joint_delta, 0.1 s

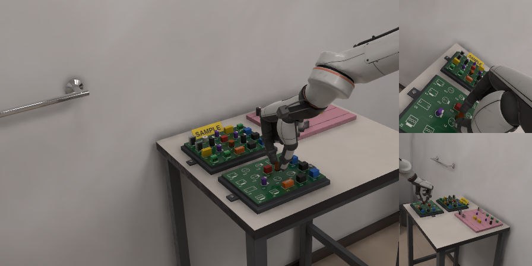R joints -25 1 118 -42 31 42, 590 207 73, 6 1 -100, 100 2 6, 1, tips 21 50 177, 23 82 179, 9 64 89, -15 61 79, -31 60 72. Torso joints 348. Base. Camera -234 803 654, 81 -39 -44, -46 -88 -8

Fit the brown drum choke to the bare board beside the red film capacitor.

R498509509495487517499t502512497i501488496m500500500r500500500l501500500 B500500500
